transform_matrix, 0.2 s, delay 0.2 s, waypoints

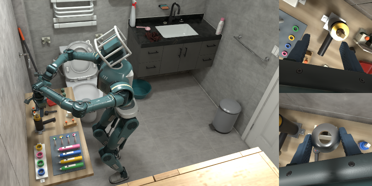R 582 -90 177, 59 27 -76, 42 -91 0, 53. L 579 124 195, 11 4 -99, 30 -95 0, 60. Base. Camera 467 1479 1492, -30 -70 -65, -94 33 9
right matrix: 0.692 0.420 0.587 0.582 0.324 -0.907 0.268 -0.090 0.645 0.004 -0.764 0.177; gripper: 0.053
left matrix: 0.946 0.302 0.115 0.579 0.300 -0.953 0.036 0.124 0.121 0.000 -0.993 0.195; gripper: 0.060
base: 0.000 0.000 0.000

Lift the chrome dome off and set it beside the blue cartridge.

right matrix: 0.692 0.427 0.583 0.571 0.331 -0.904 0.270 -0.182 0.642 0.006 -0.767 0.147; gripper: 0.043
left matrix: 0.921 0.390 -0.022 0.594 0.390 -0.921 0.012 0.089 -0.016 -0.020 -1.000 0.173
base: -0.001 0.000 0.000
